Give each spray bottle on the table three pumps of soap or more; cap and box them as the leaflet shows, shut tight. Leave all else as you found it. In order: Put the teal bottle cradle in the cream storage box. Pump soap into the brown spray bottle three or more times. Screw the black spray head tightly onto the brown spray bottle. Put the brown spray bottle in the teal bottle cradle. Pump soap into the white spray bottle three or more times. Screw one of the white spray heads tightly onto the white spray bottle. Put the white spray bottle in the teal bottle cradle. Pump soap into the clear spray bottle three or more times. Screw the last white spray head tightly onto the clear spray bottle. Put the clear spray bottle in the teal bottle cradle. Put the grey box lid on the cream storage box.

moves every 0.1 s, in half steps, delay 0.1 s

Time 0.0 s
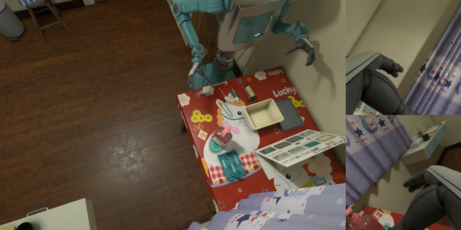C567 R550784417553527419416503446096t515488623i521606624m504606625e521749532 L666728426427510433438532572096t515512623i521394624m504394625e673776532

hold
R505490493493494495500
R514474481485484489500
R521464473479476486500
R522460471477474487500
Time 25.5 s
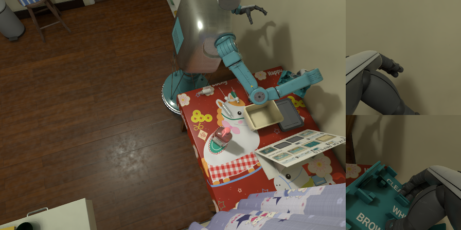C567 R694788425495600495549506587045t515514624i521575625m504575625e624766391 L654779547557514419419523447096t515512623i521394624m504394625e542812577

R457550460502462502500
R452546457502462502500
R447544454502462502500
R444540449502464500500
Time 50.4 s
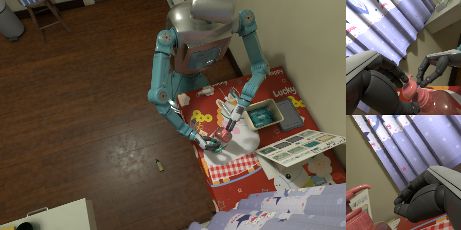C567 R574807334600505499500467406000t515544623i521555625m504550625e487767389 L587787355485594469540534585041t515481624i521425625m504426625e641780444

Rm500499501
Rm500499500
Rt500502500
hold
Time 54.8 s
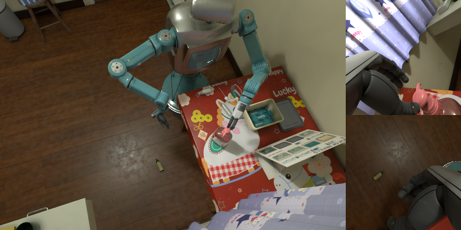C567 R497817364539569439457572554040t515519624i521574626m504574626e435744416 L587778355485594469540534585041t515481624i521425625m504426625e641775442

R500500500
hold
L516514519497508495500
L543540546494520489500
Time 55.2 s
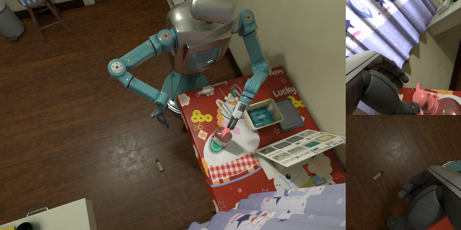C567 R497817364539569439457572554040t515519624i521574626m504574626e435744416 L587778355485594469540534585041t515481624i521425625m504426625e641775442

L562556569490530484500
L563558576490532484500
L562556579492532483500
L562556579492530483500
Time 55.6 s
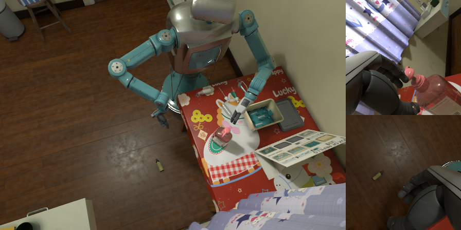C567 R497817364539569439457572554040t515519624i521574626m504574626e435744416 L598788367489593465558534574041t515481624i521425625m504426625e654781455

L562554581494530481500
L561554583494530481500
L561554583494530483500
L560554581496530482500
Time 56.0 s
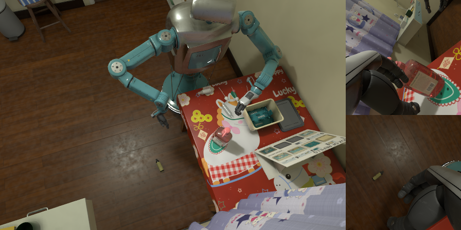C567 R497817364539569439457572554040t515519624i521574626m504574626e435744416 L611800384494592462576529558041t515481624i521425625m504426625e667781474

L560554581496528482500
L560556581496528482500
L560558581498530482500
L560560577498530482500
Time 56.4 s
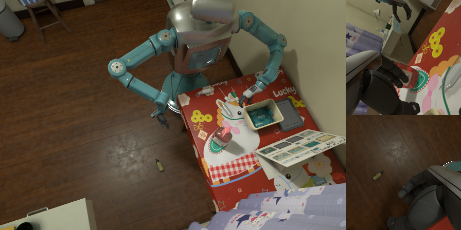C567 R497817364539569439457572554040t515519624i521574626m504574626e435744416 L624811401497591459590520539041t515481624i521425625m504426625e675776493

L559562575499528484500
L559564575499528484500
L561566573498530482500
L560570569500530482500
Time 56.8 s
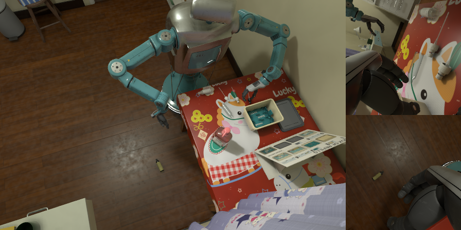C567 R497817364539569439457572554040t515519624i521574626m504574626e435744416 L636824417499591458598509519041t515481624i521425625m504426625e679769506

L545554550501522485500
L521526522
hold
hold
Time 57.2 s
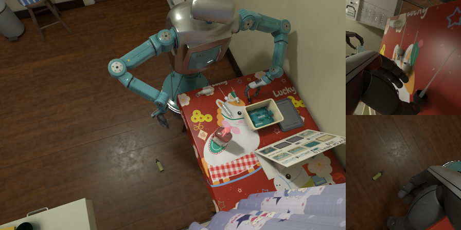C567 R497817364539569439457572554040t515519624i521574626m504574626e435744416 L645834427501591458600500504041t515481624i521425625m504426625e679767511

hold
hold
L498520490
L496540480500498500500
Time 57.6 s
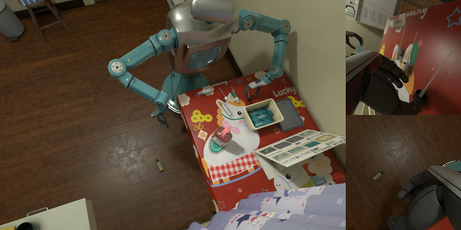C567 R497817364539569439457572554040t515519624i521574626m504574626e435744416 L645834427502591458600500504041t515481624i521425625m504426625e679767511

L497544478
L499534484
L500520492
hold
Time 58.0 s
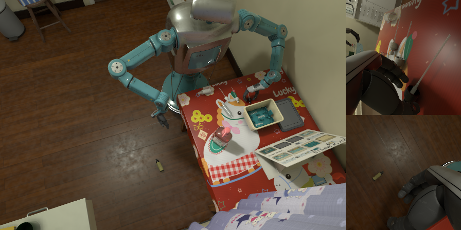C567 R497817364539569439457572554040t515519624i521574626m504574626e435744416 L645842423502591458600500505041t515481624i521425625m504426625e676774507

hold
R539484512516504501500t500503501i500496500m500497500e525492466 Lt500497500i500502500m500503500
R577468524531508502500t500505501i500494500m500494500e552490436 Lt500495500i500505500m500505500
R596462528537508500500t500505500e571490423 Lt500495500
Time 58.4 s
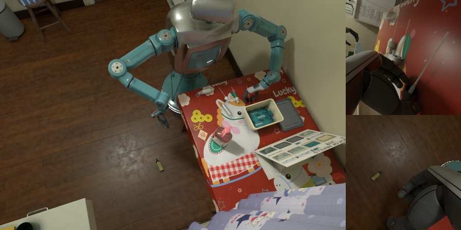C567 R499816365538571441458570558039t515520624i521574626m504574626e436744413 L645843423502591458600500505040t515481625i521425625m504426625e676774507

R596466528537508500500t500505499i500496499m500498499 Lt500495500i500505500m500505500
R594468527536508498500t500502500i500499500m500499500 Lt500495500i500505500m500505500
R592472527538508496500t500501500 Li500505500m500505500
R588474528538508496500 Lt500495500i500505500m500505500
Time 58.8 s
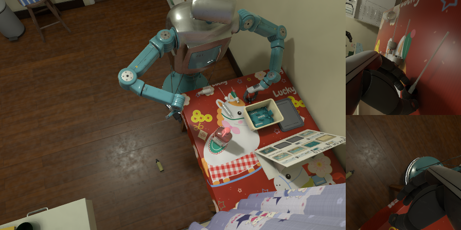C567 R519809372535585460462552576028t515526624i521568625m504569625e451742398 L645843423502591458600500505029t515475625i521430625m504432625e676774507

R584476527536508496500 Lt500495500i500505500m500505500
R579476526536510496500e569500467 Lt500495500i500506500m500505500
R575476525536510496500 L500498500t500498500i501506500m500505500
R570476522536508494500 L502474500t500501500i501501500m500503500
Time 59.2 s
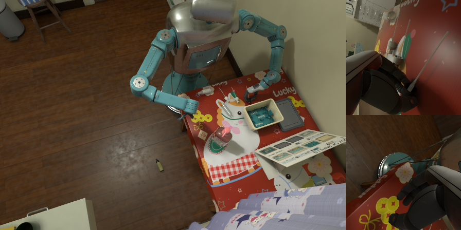C567 R537804378535592482468530590028t515526625i521568626m504568626e466743390 L645843423502591458600500505020t515471625i521434626m504437626e676774507

R566476523538508494500 L498446498498500498500t500492498i500504499m500501499
R562476521538508494500 L476434493489504496500t501486496i499506498m500502498
R558478520535508492500 L454442487478508494500t501485496i499507498
R553478519535508492500e545514492 L439456482470512492500i500508497m500504498e503488505
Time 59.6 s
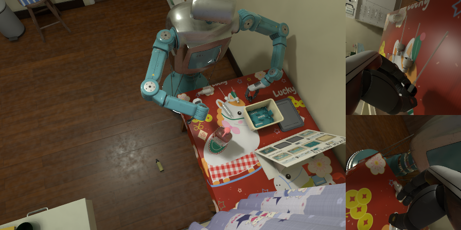C567 R551798384538592505475505597028t515526625i521568626m504568626e479745386 L643834422503589455600499504018t515470625i521436626m504438625e678770508

R549476518536508494500e542512495 L430468480465514491500t501486496i500509497m500505498
R545476517536508494500e538518498 L426472479465514489500t501485496i500510497m500506498
R541484518535508492500e536524498 L424476480465514489500t502483495i499511497
R537508521525506495500 L424474480463514492500
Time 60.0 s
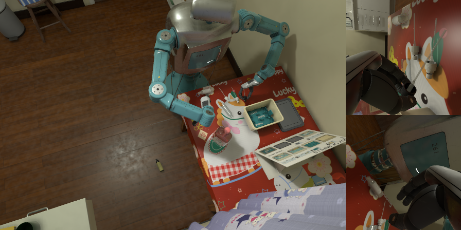C567 R562793389543587526480481596028t515526625i521568626m504568626e488749384 L629826418504576436600492496017t515469624i521436625m504439625e678770509

R536530523514504497500 L424476480463516492500
R524526515 L426476479465514489500
L426478479465514489500
R500502500 L426478479465514489500t501486496i500510497
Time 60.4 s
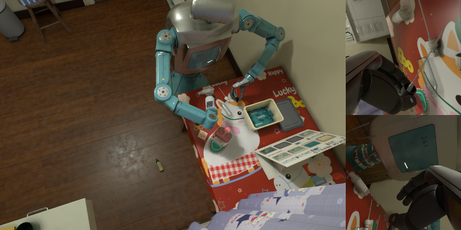C567 R569796393546581536482469593028t515526625i521568626m504568626e494754385 L613820412501557418598482489017t515469624i521436626m504439625e674778507

L428478479465514489500t501487496i500509497m500504498
L427478477463514490500t502486496i500510497m500505498
L427480477463514490500t501488497i499508498m500504499
L427482477465514491500
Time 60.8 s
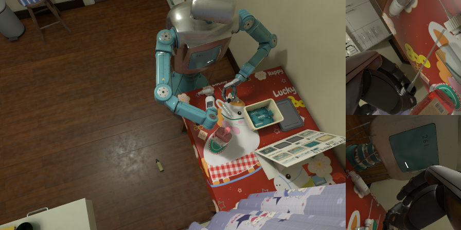C567 R569797393546581535482470594028t515526625i521568626m504568626e494754385 L597814407495534406595471485017t515469624i521436625m504439625e666789503

L427482477465514489500m501504499
L427480475465514489500e451540474
L432482478467514491500e455534473
L456490487480510494500
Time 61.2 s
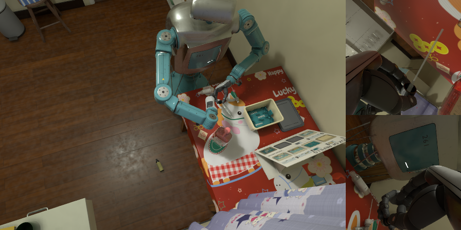C567 R569797393546582535482470594028t515526625i521568626m504568626e494754385 L582809402487509401590460484017t515469625i521436626m504439626e656799498

L485496495491504498500
hold
hold
hold
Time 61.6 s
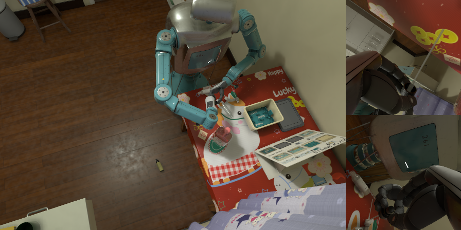C567 R569797393546582535482470594028t515526625i521568626m504568626e494754385 L576808400483500402589456484017t515469625i521436626m504439626e653801495

hold
R503510505509508502500
R506518511515516505500
R509524512516518507500
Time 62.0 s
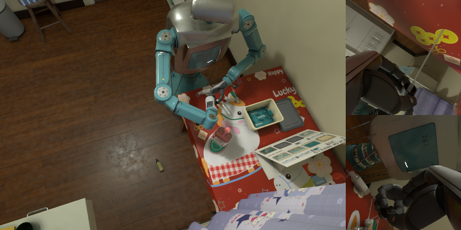C567 R570797394546581536484468593028t515526625i521568626m504568626e494755385 L576808400483500402589456484017t515469625i521436626m504439626e653801495

R509522512513514505500
R511520512e502524508
R510516510e504522507
R505510505
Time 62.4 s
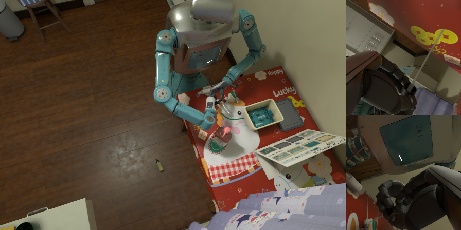C567 R571802396547579539495458591028t515526625i521568626m504568626e493760386 L576808400483500402589456484017t515469625i521436626m504439626e653801495

hold
hold
R500500500500502500500
hold
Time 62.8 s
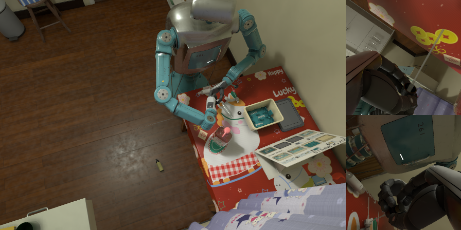C567 R572803397547579539495459591028t515526625i521568626m504568626e494762387 L576808400483500402589456484017t515469625i521436626m504439626e653801495

hold
R500500498502498500500t500505500i500494500m500494500
R500500498504498499500
Rt500505500i500493500m500494500
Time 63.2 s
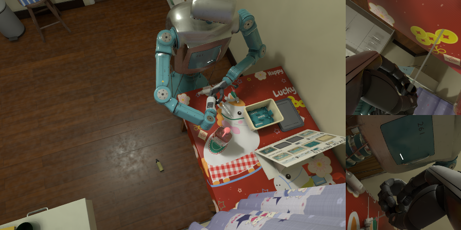C567 R572803397547579539495458591026t515526625i521568626m504567626e493762387 L576808400483500402589456484017t515469625i521436626m504439626e653801495

Rt500505500i500493500m500494500
Rt500505500i500493500m500494500
Rt500505500i500493500m500494500
Rt500505499i500492499m500494499
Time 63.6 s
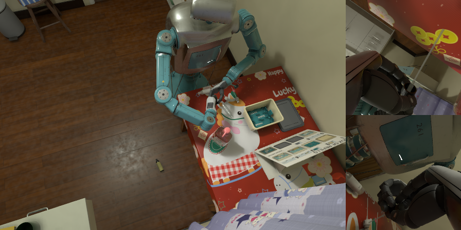C567 R572803397547578540494457590012t515533625i521559626m504559626e494762387 L576808400483500402589456484017t515469625i521436626m504439626e653801495

Rt500499500i500492499m500494500
Rt500502499i500495498m500499499
Rt500510497i499492497m500499499
Rt501518494i499489495m500498498 Lt502486496i500510497m500505497
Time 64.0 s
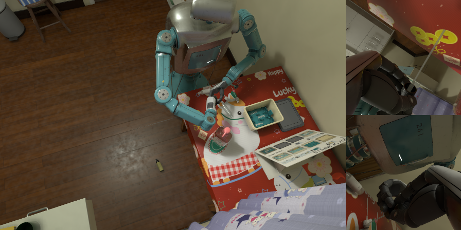C567 R572803397547578540494457590008t515532625i522556627m504554626e494762387 L576808400483500401589456484017t515469625i521436626m505438626e653801495

Rt502522492i498486494m500495497 Lt502485495m500506497
Rt502519493i499485494 Lt502488497i500509498m500505498
Rt502518494
hold
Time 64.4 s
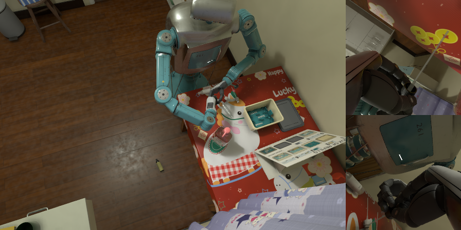C567 R572803397547578540495457590004t515536624i521556626m504555625e494762387 L576808400483500402589456484017t516469624i521436626m504439625e653801495

Rt501512497i498489496m501496499 Lt501494499i499504499m500503499
Rt501512496i497488495m501496498 Lt500499500i500500499m500501500
Rt502514495i497487495m501495498 Lt500501500i500499500m500500499
Rt502516494i498486494 Lt500501500i500498500m500498500
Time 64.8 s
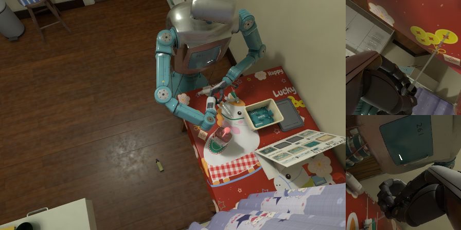C567 R572803397547578540495457590004t515536624i522556626m504555625e494762387 L576808400483500402589456484018t516470625i521435626m505438626e653801495

Lt500502500i500498500m500497500
Lt500503500i500498500m500497500
Lt500508499i500493499m500490499
Lt499510499i500491499m500488499
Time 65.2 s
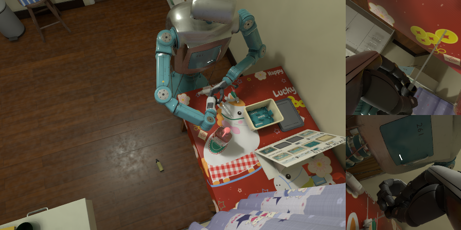C567 R572803397547578540495457590004t515536624i521556626m504555625e494762387 L576808400483500402589456484023t516472625i521432626m504435626e653801495

Li500493500m500490500
Li500497500m500496500
hold
hold
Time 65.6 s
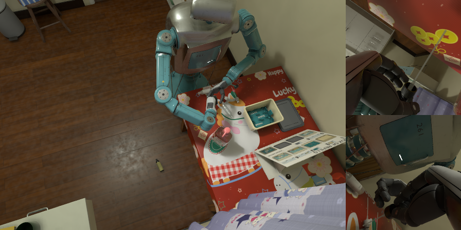C567 R572803397547578540495457590004t515536624i521556626m504555625e494762387 L576808400483500402589456484042t515481624i521424626m504424625e653801495

hold
hold
hold
hold
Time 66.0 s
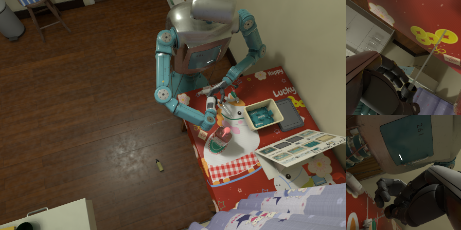C567 R572803397547578540495457590004t515536624i521556626m504555625e494762387 L576808400483500402589456484042t515482624i521425625m504424625e653801495

hold
hold
hold
Rm500494497
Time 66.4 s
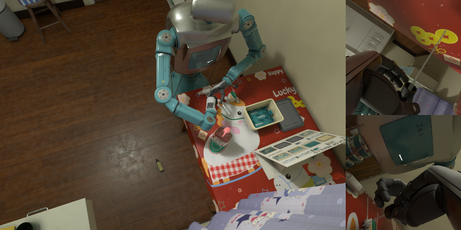C567 R572803397547578540495457590004t515536624i521556626m504555625e494762387 L576808400483500402589456484042t515482624i521425625m504424625e653801495

L503500516
L507500543
Rt502511496i499489496m501495497 L512500563
R500500500 L513500571
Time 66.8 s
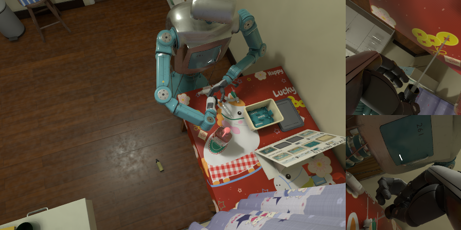C567 R572803397547578540495457590004t515536624i521556626m503555625e494762387 L577808404483500402589456484042t515482624i521425625m504424625e654800499

Rt502512496 L510500555
Rm501496498 L504498526
hold
hold
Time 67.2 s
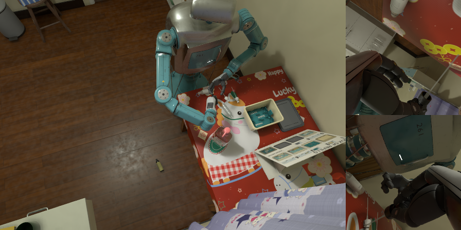C567 R572803397548578540495457590004t515536624i522555626m504555625e494762387 L579807415483500402589456484042t515482624i521425625m504425625e657798509

L500502500
R500498502
R492486512
R486474521 L500500500
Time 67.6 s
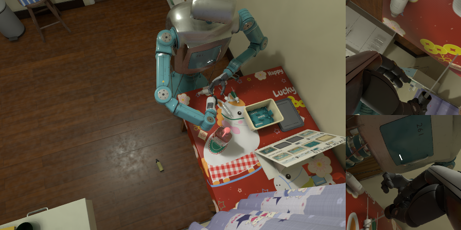C567 R572803397547578540495457590004t515536624i522555626m504555625e494762387 L579808415483500402589456484042t515482624i521425625m504425625e657798509

R490478519
hold
hold
hold
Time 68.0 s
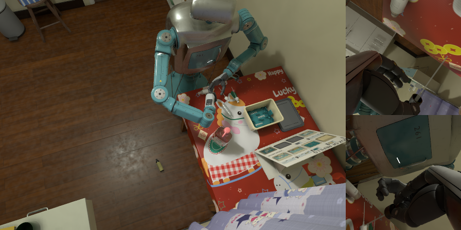C567 R570799400547578540495457590004t515536624i522555626m504555625e490761387 L579808415483500402589456484042t515482624i521425625m504425625e657798509

hold
B499498503
B495491514
R498500500 B489481529
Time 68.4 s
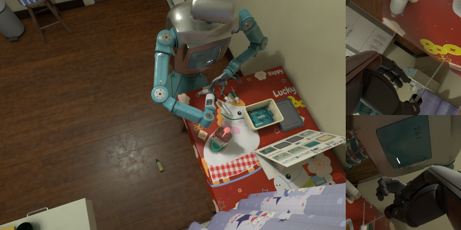C567 R571799400547578540494457590004t515536624i522555626m504555625e490761387 L579808415483500401589456484042t515482624i521425625m504425625e656798510

B483471543
B479463554
B477457563
B476454569
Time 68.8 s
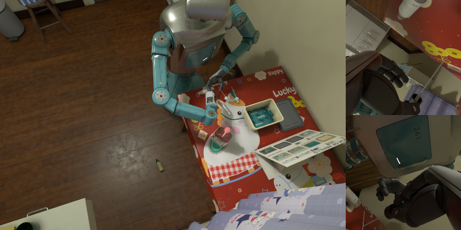C567 R569799406542578546483457589004t515536624i522555626m504555625e491761383 L576808422495500400590456495042t515482624i521425625m504425625e641798525

B475452571
B475453570
B477457565
B480462557
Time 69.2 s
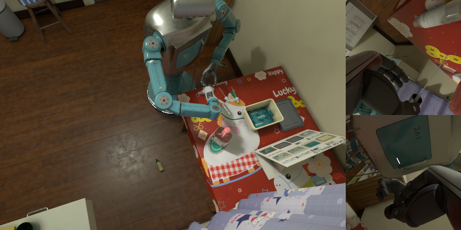C567 R566799416531578554465457583004t515536624i522555626m504555625e495761377 L569808433516500401589456514042t515482624i521425625m504425625e611798548

B483469546
B487478533
B493489518
B498495507
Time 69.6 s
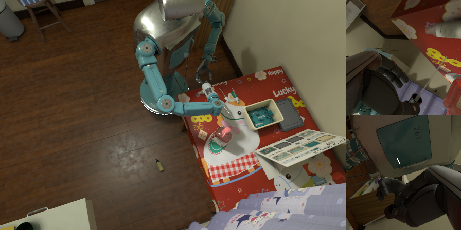C567 R562799422523578558453457577004t515536624i522555626m504555625e497761373 L563807439530500405586456527042t515482624i521425625m504424625e588798559

B497493508
B492483517
B487472528
B483463538
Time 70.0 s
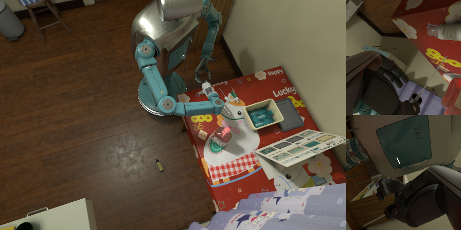C567 R561800423521578558450457575004t515536624i522555626m504555625e498761371 L561808440534500406585457530042t515482624i521425625m504425625e581798560

Rt503512497 B480455546
B478449553
B476444557
B475441560
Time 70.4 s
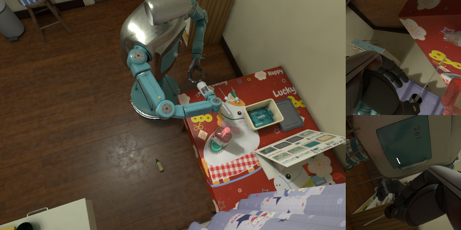C567 R552799424513578561441457568005t516536624i522556626m504555625e497761364 L550808441546500411580456541042t515482624i521425625m504425625e554798563

B475439562
B475439562
B476441560
B477445557
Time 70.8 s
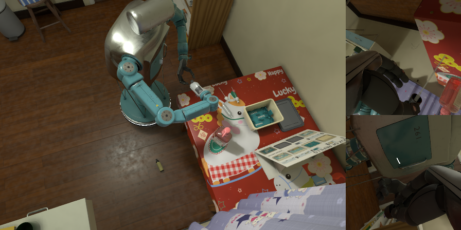C567 R540799423501578562429457556005t516536625i522556626m504555625e497761354 L534808439562500422571456556042t515482624i521425625m504425625e516798560

B479451552
B482458544
B485465536
B488474527
